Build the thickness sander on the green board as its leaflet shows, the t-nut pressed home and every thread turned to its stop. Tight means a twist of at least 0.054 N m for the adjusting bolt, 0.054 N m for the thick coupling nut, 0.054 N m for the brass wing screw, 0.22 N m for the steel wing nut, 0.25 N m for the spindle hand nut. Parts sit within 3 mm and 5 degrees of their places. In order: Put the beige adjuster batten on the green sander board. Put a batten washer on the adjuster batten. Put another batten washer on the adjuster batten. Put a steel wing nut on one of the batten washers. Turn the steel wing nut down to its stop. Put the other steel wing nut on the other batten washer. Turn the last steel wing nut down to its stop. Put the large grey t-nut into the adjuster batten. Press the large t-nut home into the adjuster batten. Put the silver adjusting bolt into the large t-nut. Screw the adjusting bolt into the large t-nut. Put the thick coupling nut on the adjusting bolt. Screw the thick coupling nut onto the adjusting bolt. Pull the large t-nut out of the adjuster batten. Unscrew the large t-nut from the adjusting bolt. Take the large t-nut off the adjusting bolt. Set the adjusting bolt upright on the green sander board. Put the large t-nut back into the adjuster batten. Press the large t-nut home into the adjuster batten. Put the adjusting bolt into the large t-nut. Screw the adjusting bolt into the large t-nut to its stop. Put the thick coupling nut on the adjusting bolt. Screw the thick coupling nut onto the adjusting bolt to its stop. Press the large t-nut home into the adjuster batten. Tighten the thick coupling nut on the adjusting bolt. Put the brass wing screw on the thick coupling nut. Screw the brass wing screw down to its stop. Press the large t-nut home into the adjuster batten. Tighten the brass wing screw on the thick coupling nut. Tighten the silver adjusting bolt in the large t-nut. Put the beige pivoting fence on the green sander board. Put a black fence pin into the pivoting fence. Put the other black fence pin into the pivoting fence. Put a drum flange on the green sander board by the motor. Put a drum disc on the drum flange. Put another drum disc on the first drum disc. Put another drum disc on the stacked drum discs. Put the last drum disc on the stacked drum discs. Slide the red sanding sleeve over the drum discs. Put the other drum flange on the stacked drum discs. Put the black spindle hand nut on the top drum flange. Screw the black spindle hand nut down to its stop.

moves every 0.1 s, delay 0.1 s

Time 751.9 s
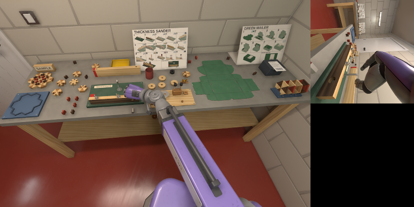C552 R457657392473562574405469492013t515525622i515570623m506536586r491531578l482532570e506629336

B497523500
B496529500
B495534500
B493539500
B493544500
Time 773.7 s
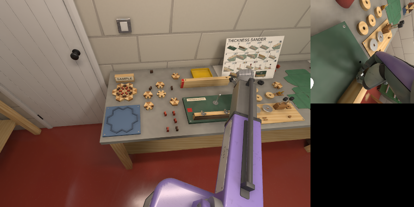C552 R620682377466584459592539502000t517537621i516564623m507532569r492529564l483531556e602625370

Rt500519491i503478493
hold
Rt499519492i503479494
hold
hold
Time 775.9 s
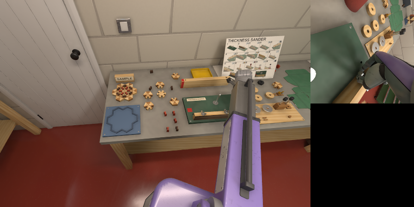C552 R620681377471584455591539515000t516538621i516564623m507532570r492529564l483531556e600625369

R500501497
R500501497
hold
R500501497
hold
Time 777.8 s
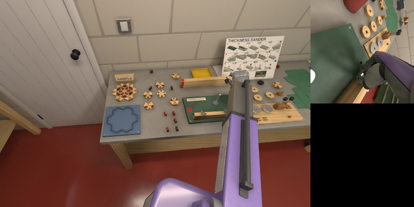C552 R620682377477586455593533515000t517538621i516564622m507532570r492529564l483531556e597626369

R501501498499500503500
R498500497501500486500
R498499497501500495500
R501499497499500513500
R502499497499500505500t498518492
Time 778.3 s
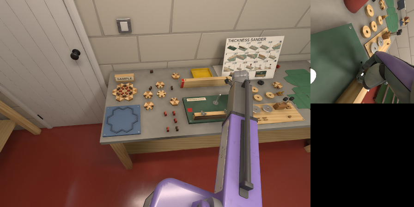C552 R620682377473585455592537515000t517538621i516564623m507532570r492529564l483531556e597626369

R499499497501500488500
R498499497501500495500
R502500498499500512500
R502500497499500505500
R499499497501500487500
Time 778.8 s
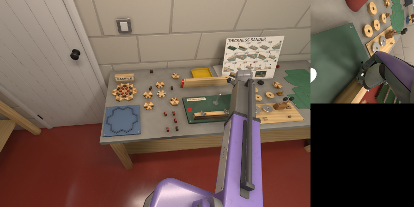C552 R620682377468583454589543514000t516538621i516564622m507532570r492529564l483531556e601626369

R498500497501500494500
R501501497499500511500
R503501497499500511500
R501500496500500501500t501519492
R499499496500500496500
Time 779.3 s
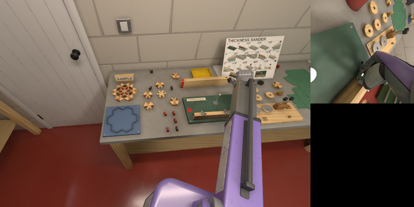C552 R620682377469583455590542514000t515537621i516563622m507532570r492529564l483531556e602626370

R500500496
hold
hold
R500500496500500500500
hold
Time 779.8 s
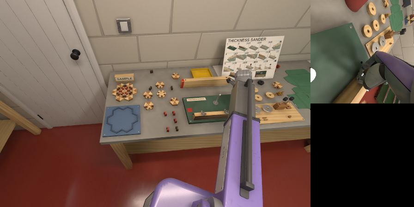C552 R620682377471584455591539515000t515537621i516563622m507532570r492529564l483531556e600626369

hold
Rt502519491
hold
R500500498
R500500501
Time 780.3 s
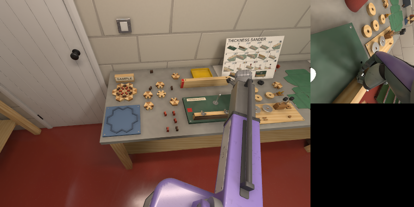C552 R620682377471584455591539515000t516537621i516563622m507532570r492529564l483531556e600625369

R499499503
R499499502501500500500
Rt502513495i502486497
Rt501508497i501491498m500500499
hold
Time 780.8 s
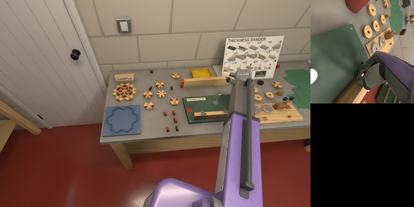C552 R620682378471585455591539515000t515537621i516563622m507532570r492529564l483531556e600626370

hold
R501500500498504500500t502511496i501490498
R502500500495508500500t502512496
R503500500494510499500
R502500500494510499500
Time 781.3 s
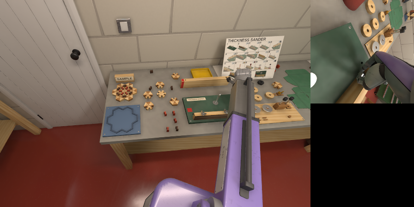C552 R620682379468583454592539507000t515536621i516563622m507532569r492529564l483531556e601626372

hold
R501499499499503500500
hold
hold
hold
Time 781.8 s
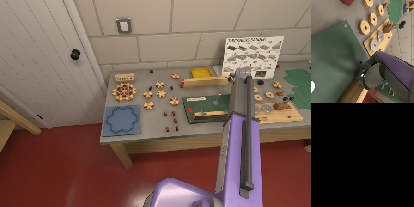C552 R620682378465581453592539498000t515536622i516563622m507532569r492529564l483531556e603627376

R500499498
R500499497
hold
R501499497
R501499497
R500499497t502512495
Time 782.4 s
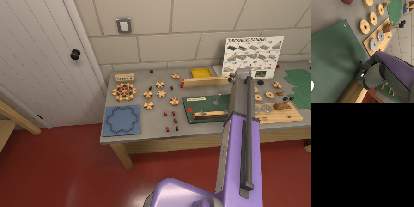C552 R620682378465581453592539498000t515536622i516563622m507532569r492529564l483531556e603627375

R500499497t502514495i501489498m500500501
Rt502516493i502486496
Rt502518492i502483495
Rt502520491i503481494
Rt503522490i504477493
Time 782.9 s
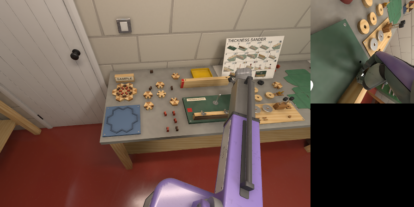C552 R620682377465581453592539498000t516537621i516564622m507532570r492529564l483531556e603627375

Rt502524489i504475492
hold
R500499499
R500499500
R500499501
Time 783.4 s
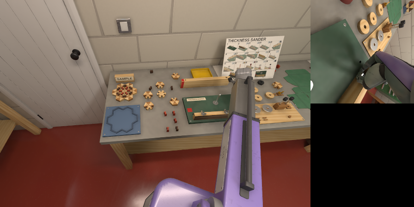C552 R620682378465581453592539498000t516538621i516564622m507532570r492529564l483531556e603627375

Rt502520491i503478494m500500499
Rt502513495i502486497
R500499498t501510496i501489498
R500499497
R500499497t501512495
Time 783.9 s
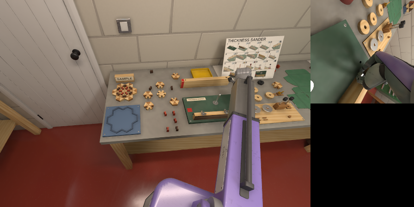C552 R620682378465581453592539498000t516536622i516563622m507532569r492529564l483531556e603627376

R500499497i501490498
Rt501515494i502487497
Rt501517493i502485496
Rt502519492i503482495
Rt502521490i504479494
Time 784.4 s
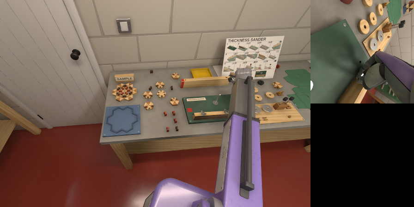C552 R620682377465581453592539498000t516537621i516564622m507532569r492529564l483531556e603627375

Rt502523489i504476492
Rt502524488i503475491
hold
R500499500i504475492
R500499501
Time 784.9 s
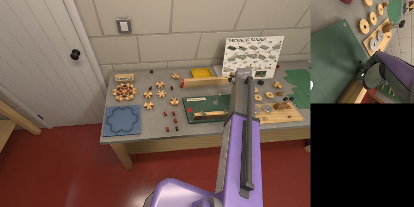C552 R620682377465581453592539498000t516538621i516564622m507532569r492529564l483531556e603627375

hold
R500500500t502516493i503481495
R500500499t501509496i502488497
R500499498
R500499497t501510496
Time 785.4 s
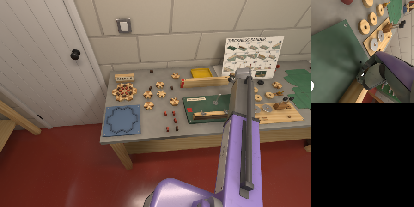C552 R620682378465581453592539498000t516537621i516564622m507532569r492529564l483531556e603627376

R500499497
R500499497
Rt501514495i502487497
Rt501516494i502484496
Rt501518492i502481495
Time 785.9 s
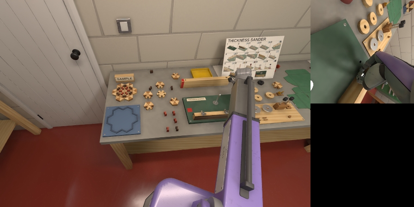C552 R620682377465581453592539498000t516537621i516564622m507532569r492529564l483531556e603627375

Rt502520491i503478493
Rt502522490i504475492
Rt502523489i504474492
R500500499
R500500501
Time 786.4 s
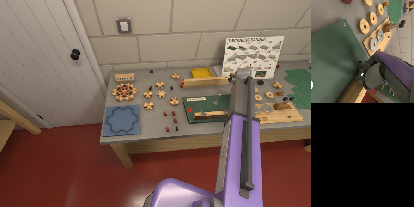C552 R620682377465581453592539498000t516537621i523561622m507532569r492529564l483531556e603627375

Rt501518494i496489495r500500498l501500499
R502499499t499496504i494510503m500502514r499501511l500500511
R502499497t500492503i494511503m500502513
Rt500491502i496511503
Rt499494501i497512503r500501503l500501504
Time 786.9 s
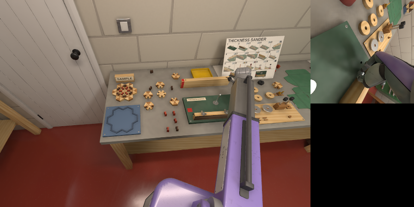C552 R620682379465581453592539498000t515539622i519549619m507534579r491529574l483531565e603627376

Rt500498500i497515503m500501503r500501502l500501502
R501499498500500500500i496517504m499502505r500501502l500501502
R501499498i495519504r500501502l500501502
Ri494519503l500501502
Ri494517502l500501502
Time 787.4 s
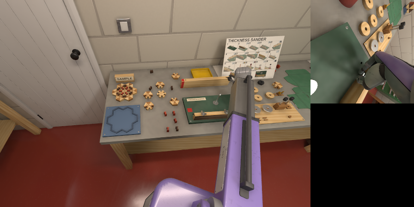C552 R620682379465581454592539499000t515536622i517556621m506536586r491531578l482532568e603626376

Ri495514501l500500502
Ri497505500
Ri498498499
Ri498495499
Ri499492499
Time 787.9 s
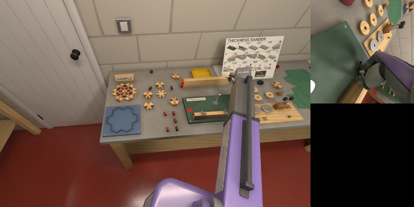C552 R620682379465581453592539498003t515535622i514572623m506536587r491531578l482532570e603627376

Rt500501500i499491499
Ri500489498
Ri500488498
Ri501487497
Ri501487497
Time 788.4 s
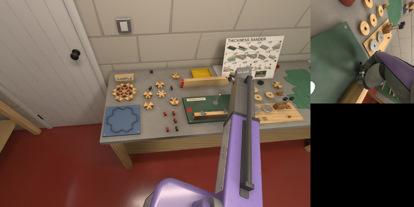C552 R620682379465581453592538498000t515536622i515567623m506536587r491531578l482532570e603627376

Ri501487497
Ri501486497
Ri502484496
Ri502482495
Ri502482495
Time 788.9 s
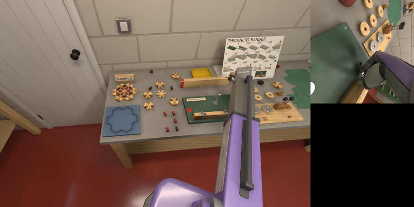C552 R621682379465582454592538499000t515535622i516563622m506536587r491531578l482532570e602627376

hold
hold
hold
Rt500503499
hold
Rt500504499
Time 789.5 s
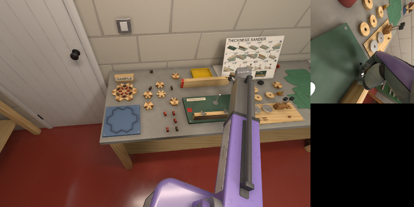C552 R621682379465582454592538499000t515534622i516561622m506536587r491531578l482532570e602627376

hold
Rt501505499
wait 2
Rt501505498
hold
Rt501505498
Rt500505498
Rt500506498
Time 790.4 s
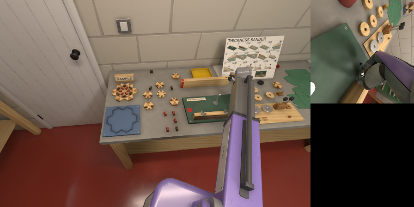C552 R621682379465582454592538499000t515535622i516561622m506536587r491531578l482532570e602627376

hold
R497499498
R497499500500500500500
R496499501504499496500
R496499501509498492500t501506499
R495500501512496489500
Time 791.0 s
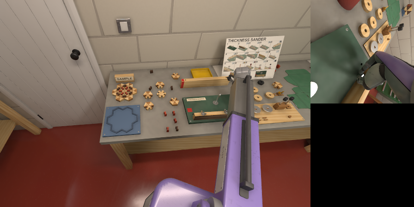C552 R620682380469584456594535501000t515536622i517555621m506536587r491531578l482532570e602627376

R496501502514495488500
R496502503515495487500t501507498
R497501503515495487500t501508498
R496501503514495488500
R497501503512496489500t501508497
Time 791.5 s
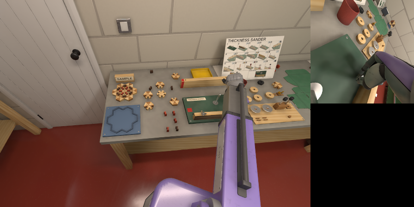C552 R619683383491597476598513515000t515535623i517554620m506536587r491531578l482532570e590628365

R497501502510497492500
R498501501507498494500t500509497i501492497
R499502499504499497500t500509497
R500502499
R501502499501500500500i501491497
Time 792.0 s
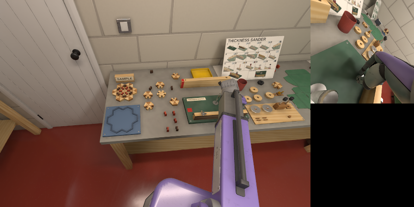C552 R618684384502599488598500519000t515535622i517555621m506536587r491531578l482532570e583631358

R501502499
R501502499
Rt500509497
hold
hold
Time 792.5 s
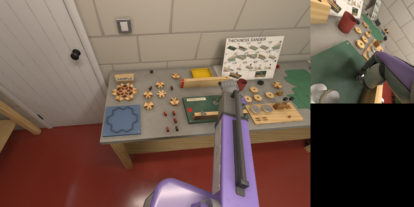C552 R619684385502599489598500520000t515536622i517555621m506536587r491531578l482532570e583631358

hold
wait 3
Rt500505497i500494498
Rt500501497i499498499
Rt500496498i498503501
Rt501492499i498508501
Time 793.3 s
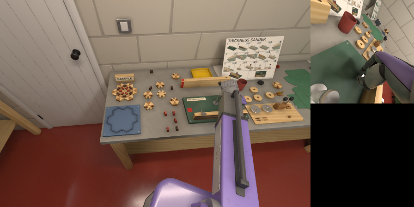C552 R619684385502599489598500520000t515535621i517555621m506536587r491531578l482532570e583631357

Rt501491501i498511502
Rt500492502i498511502
Ri499508501
Ri500505500
hold
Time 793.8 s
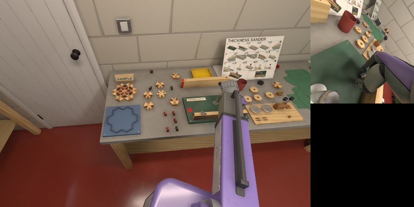C552 R619685384502599488598500519012t515525621i515569623m506536587r491531578l482532570e583632357

hold
hold
R500496499
R500493500
R500487503
R500483506
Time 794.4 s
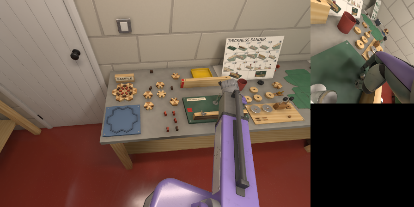C552 R618683385502599488598500519014t515524622i515571623m506536587r491531578l482532570e583631357

R500487505
hold
hold
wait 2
R500489499
R500479499
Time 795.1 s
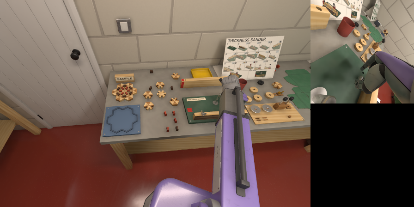C552 R618679386502599488598500519014t515524622i515571623m506536587r491531578l482532570e583627359

R500474499
R501477499
R501485499
hold
hold
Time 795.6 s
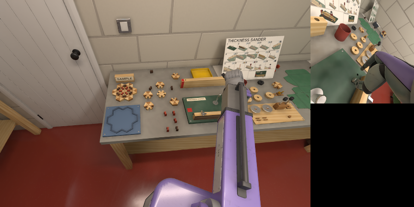C552 R619670386502599488598500519014t515524622i515571623m506536587r491531578l482532570e583619359

R500499499
hold
Rt500499501i500502500
Rt500492502i500510500
Rt500480502i500521498
Rt500474500i500527496
Rt500475498i500523495
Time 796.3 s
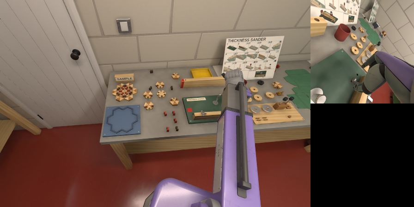C552 R618669386502599488598500519034t515511624i515586623m506536587r491531578l482532570e583619359

Rt500484498
hold
hold
hold
R500497499
R500490499e500491500
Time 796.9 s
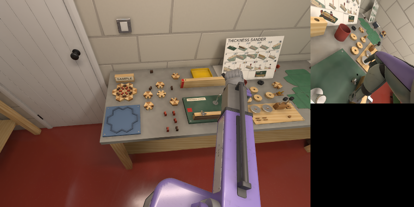C552 R618669386502599488598500519064t515490622i515604618m506536587r491531578l482532570e583619359

R500481499e500482500
R501475499e500476500
R501475499e500476500
R500478499e500479500
R500486499e499486500
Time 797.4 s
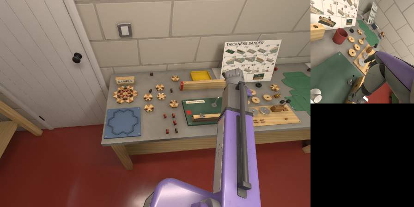C552 R619669386502599488598500519064t515490622i515604618m506536587r491531578l482532570e583618359

hold
hold
hold
hold
hold
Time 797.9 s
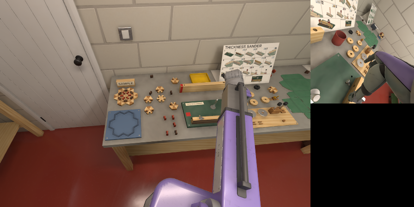C552 R618670386502599488598500519064t515490622i515604618m506536587r491531578l482532570e583619359

hold
B505507500
B513519500
B520530500
B523534500
B519529500
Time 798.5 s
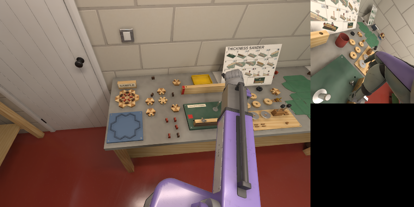C552 R618670387502599489598500519064t515490622i515604618m506536587r491531578l482532570e582619360

B511516500
hold
hold
hold
hold
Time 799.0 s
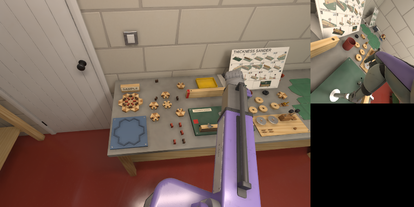C552 R619670386502599488598500519064t515490622i515604618m506536587r491531578l482532570e583619359

hold
hold
hold
R509499494486505501500t500503500i500497501
R517502488472510502500t500506500i500494502
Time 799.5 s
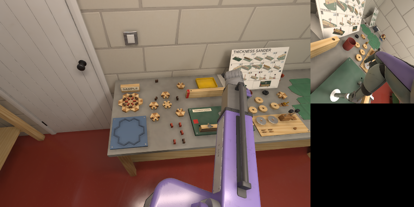C552 R619670386502599487598500519064t515491622i515604618m506536587r491531578l482532570e583619359

R525512482462514503500t500509500i500492503
R528524478460515504500t500510500i500491503
R524540479463513503500t500509498i500493502
R517551482470510503500t500511490i500492497
R509552484481506502500t500510487i500491491
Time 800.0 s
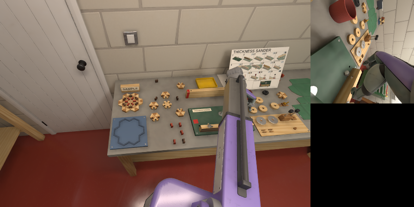C552 R629681375488574434599510493045t515504621i515592622m506536587r491531578l482532570e597632382

R504544486490503501500t501509488i501490486
R501525490t501509492i501490486
R500510495t501509495i501490492
R500501498500500500500t501505497i501497496
Rt501504498i501498499
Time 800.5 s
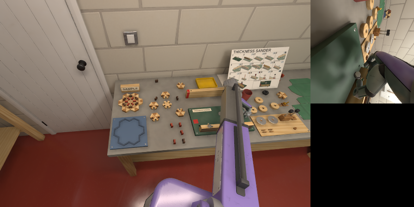C552 R631696370484564425599510488021t516520606i516576606m506536587r491531578l482532570e602652386

R500499499t500501499i500499499
Rt500502500i500496499m500500499r500500498l500500499
Rt500501500i500499500m501500500r500500499l500500501
hold
Rt500503499i500498500m500500499r500499499l501500500
R500501497t500499500i499500500m500500501r499500500l500500501
R499504493499498500500t500502499i500497499m500500499r500500499l501500500
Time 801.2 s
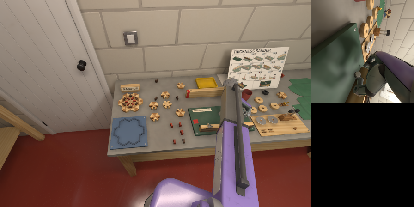C552 R631696370484564425599510488016t517524604i517574605m506536586r491531578l482532570e602652386

R499506490499497500500t500499500i500499500m500500501r500501500l500501501
R498505489t500501500i500498500m499500500r500500499l501501500
R498504491500499500500t500499500i500500501m500500501r500499500
R499504492r500499500
R499503494l500500501
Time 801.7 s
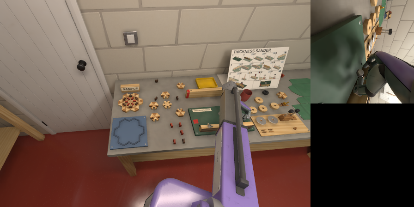C552 R630699366486563424599510490015t517524604i517572605m506536587r491531578l482532570e600655382

hold
Rr500500499
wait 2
Rt500503500i500496500
Rt501504500i501495500
Rt501504500i501495499
Rt501503500i501495499
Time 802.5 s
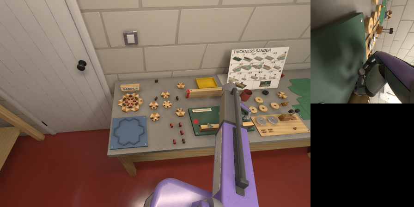C552 R630699365487563424599510491012t517525604i517570606m507536587r491531578l482532571e600656381

Rt500502500i500495499
Rt500502500i500495500
Rt500503500i501495500
Rt500503500i501495499
Rt500500499i500499499
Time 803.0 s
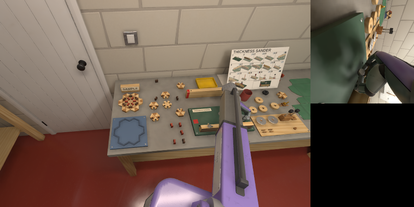C552 R630699365487563424599510491005t518529604i518563605m507536587r491531578l482532571e600656381

Rt500502498i500497498m500500498r500500497l501500498
Rt501505497i501495497m500498496r500499496l502499496
Rm500498496r500499496
Rt500506498i501494497m500498496r500499496l502499496
Rt500505498i501494497m500498496r500499496l501499496
